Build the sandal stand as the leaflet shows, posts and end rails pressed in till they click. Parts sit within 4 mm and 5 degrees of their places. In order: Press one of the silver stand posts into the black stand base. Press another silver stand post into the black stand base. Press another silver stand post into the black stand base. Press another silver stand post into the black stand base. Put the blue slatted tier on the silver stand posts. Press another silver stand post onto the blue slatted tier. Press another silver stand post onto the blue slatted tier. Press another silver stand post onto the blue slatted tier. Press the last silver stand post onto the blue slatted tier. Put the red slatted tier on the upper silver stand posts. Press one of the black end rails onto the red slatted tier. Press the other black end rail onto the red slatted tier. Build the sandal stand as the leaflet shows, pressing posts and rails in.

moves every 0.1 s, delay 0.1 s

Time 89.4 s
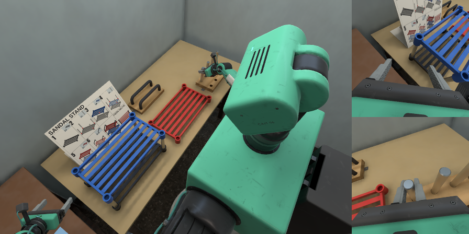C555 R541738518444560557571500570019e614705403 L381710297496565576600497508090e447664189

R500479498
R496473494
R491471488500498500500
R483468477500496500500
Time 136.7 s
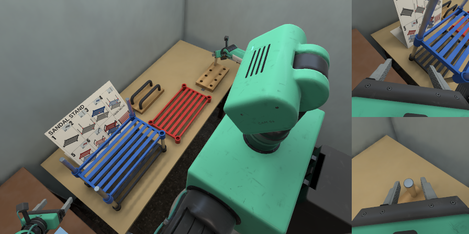C555 R573737561477565573595499530050e616670439 L382710297496565576600497508090e447664189

R500500501
hold
R500498499500500500460
R500498499500500500460
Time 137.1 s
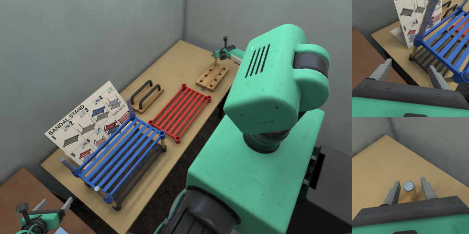C555 R573738563478565573595499530050e613671439 L382710297496565576600497508090e447664189

R501499499500500500460
R501499499500500500474
hold
hold
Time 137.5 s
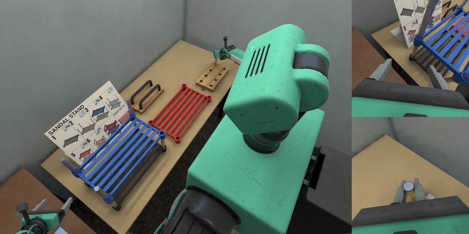C555 R573738563477565572595499530019e613671439 L381710297496565576600497508090e447664189

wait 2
R500489499
R500479499
R501470499
R501464498
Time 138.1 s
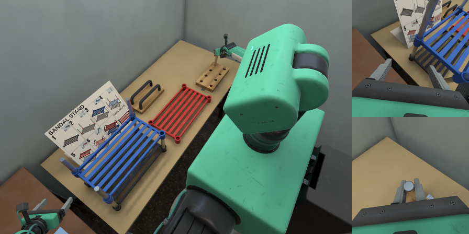C555 R573733563478565572595499530019e615669440 L381710297496565576600497508090e447664189

R501455498
R501448499
R501444499
R500444499
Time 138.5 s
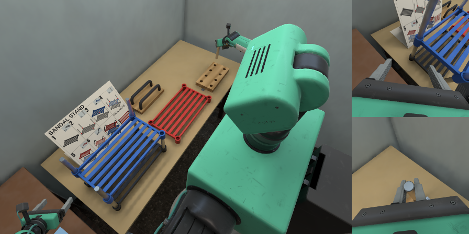C555 R573713563478565573595499530019e624659441 L382710297496565576600497508090e447664189

R500444498
R500447497
R493462488500496500500e512475499
R485476478500491500500e513498492
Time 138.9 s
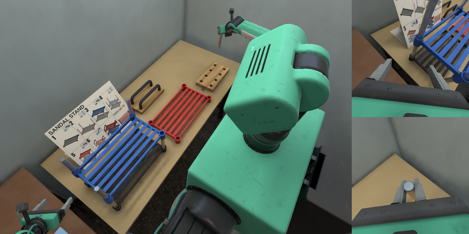C555 R572690562477565572595499531019e630642442 L382710297496565576600497508090e447664189

R481486471500489500500e512519487
R477491464500486501500e513524484
R471495457500483501500e513522483
R468498453500481500500
